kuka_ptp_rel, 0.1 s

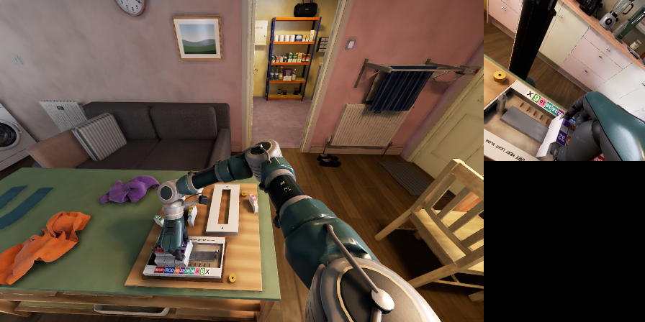R joints 81 33 -107 85 123 -71 -98, 442 -55 888, -3 -4 -100, -76 66 0, 24, tips 15 18 124, 15 70 125, 7 45 62, -10 43 56, -22 42 51. Torso joints 758. Base. Camera 116 -57 1492, 61 -49 -62, -63 -78 0

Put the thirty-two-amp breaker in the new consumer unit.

PTP_REL {A1 0.51, A2 0.19, A3 0.32, A4 0.43, A5 0.14, A6 -0.45, A7 0.46}
GRIP(8.3)
